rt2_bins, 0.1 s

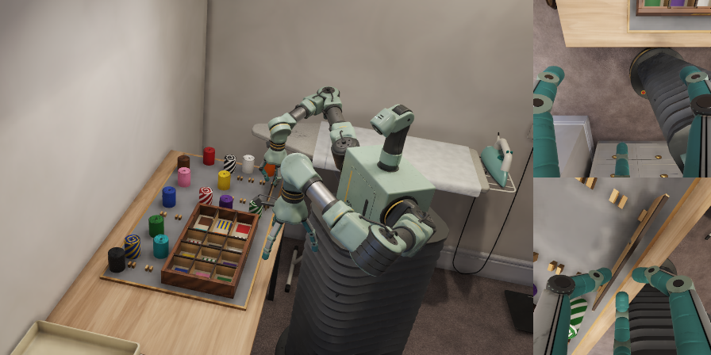R 211 -458 899, 0 0 -100, -87 50 0, 30, tips 0 -23 146, 20 11 146, -20 11 146. L 422 163 1126, 0 0 -100, 0 -100 0, 142, tips 0 82 147, 71 -41 147, -71 -41 147. Base. Camera 900 1118 2014, -32 -78 -54, -94 32 10

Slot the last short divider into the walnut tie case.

0 128 128 122 128 128 128 200 128 128 128 128 128 128 128 128 128 128 128 128 128 128 128 0 128 128 128 128 128 128 128 128 128 128 128 128
